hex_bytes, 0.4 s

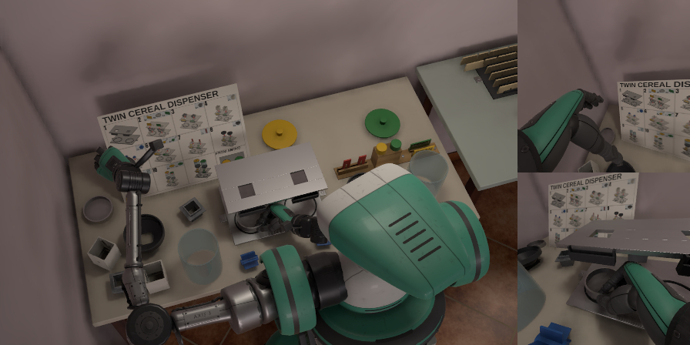R -34 1667 785, -67 73 -13, -27 -8 96, 0, tips 15 41 124, 16 52 126, 6 45 62, -10 43 56, -22 42 51. L -377 1364 825, 4 93 36, 79 19 -58, 96, tips 15 12 123, 21 -106 124, 4 -106 125, -13 -107 122, -28 -104 102. Base. Camera 2464, -2 86 50, 100 2 0

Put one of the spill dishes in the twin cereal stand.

7A9804854761853771FFF800800800800800800800800800800800800800800800800800800800800800000800800800800800800800800800800800800800800800800800800
